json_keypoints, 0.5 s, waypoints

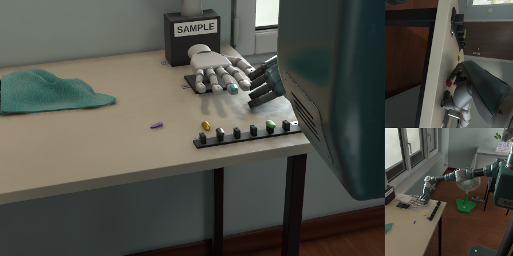R 674 -21 2, 45 63 -64, -80 60 3, 19, tips 16 22 106, 17 68 108, 6 43 75, -10 40 66, -21 39 60. Base. Camera -444 301 534, 88 -15 -46, -17 -98 -2
{"arm": {"points": [620.0, -95.7, 78.4, 689.4, -32.4, 1.3, 658.3, -9.0, 2.3], "thumb": [16.3, 21.6, 105.6], "index": [17.1, 67.8, 108.0], "middle": [6.2, 43.1, 74.6], "ring": [-9.8, 40.3, 66.4], "little": [-21.5, 38.9, 59.9]}, "base": [0.0, 0.0, 0.000]}

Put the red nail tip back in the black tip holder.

{"arm": {"points": [620.1, -96.9, 78.1, 687.5, -32.4, 0.8, 659.9, -11.6, 1.7], "thumb": [17.3, 25.8, 106.6], "index": [18.1, 64.3, 106.5], "middle": [6.1, 43.4, 74.2], "ring": [-9.8, 40.3, 65.3], "little": [-21.5, 38.9, 59.6]}, "base": [0.0, 0.1, 0.000]}
